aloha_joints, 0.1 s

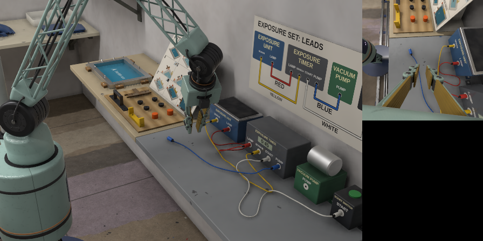R joints 38 25 114 28 53 46, 587 -275 109, 11 38 -92, 97 -23 2, 25. Torso joints 30. Base. Camera -151 -1519 886, 43 78 -46, 88 -48 0
[0.662, 0.440, 1.992, 0.482, 0.928, 0.805, 0.14, 0.030, 0.000, 0.000, 0.000]

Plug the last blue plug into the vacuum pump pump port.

[0.600, 0.436, 2.021, 0.426, 0.980, 0.683, 0.14, 0.030, 0.000, 0.000, 0.000]
